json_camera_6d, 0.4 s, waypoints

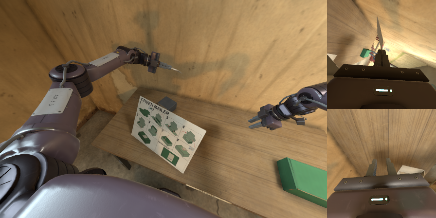R 481 81 594, -19 47 86, -34 79 -51, 28. L 35 -252 659, 95 21 21, 29 -83 -47, 0. Base. Head 20 48. Camera 709, 0 -67 -75
{"right": {"position": [0.481, 0.081, 0.594], "rotation": [0.920, 0.391, -0.006, -0.339, 0.790, -0.510], "gripper": 0.028}, "left": {"position": [0.035, -0.252, 0.659], "rotation": [-0.074, -0.513, 0.855, 0.291, -0.832, -0.473], "gripper": 0.000}, "base": [0.000, 0.000, 0.000], "head": [0.348, 0.837]}

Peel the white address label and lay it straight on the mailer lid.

{"right": {"position": [0.482, 0.082, 0.595], "rotation": [0.920, 0.392, -0.005, -0.339, 0.790, -0.510], "gripper": 0.028}, "left": {"position": [0.036, -0.252, 0.659], "rotation": [-0.074, -0.513, 0.855, 0.292, -0.831, -0.474], "gripper": 0.000}, "base": [-0.017, -0.088, -0.008], "head": [0.347, 0.838]}
